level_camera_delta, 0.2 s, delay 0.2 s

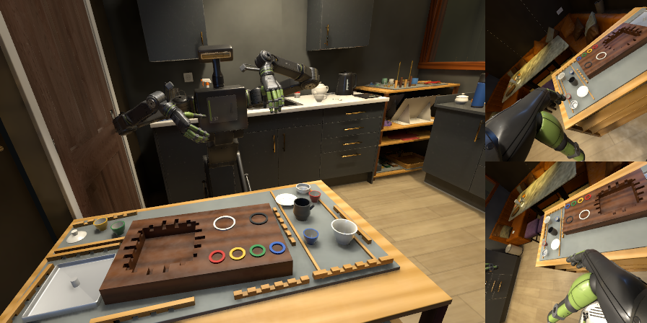R -176 244 989, 84 38 39, 16 51 -85, 96, tips 15 -12 123, 21 106 124, 4 106 125, -13 107 122, -28 104 102. L 102 201 1063, 0 100 0, -21 0 98, 96, tips 15 12 123, 21 -106 124, 4 -106 125, -13 -107 122, -28 -104 102. Base. Camera 536, -3 39 92, 100 7 0

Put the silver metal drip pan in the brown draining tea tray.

R518429466583533434500t500500500 L500499500500500500500
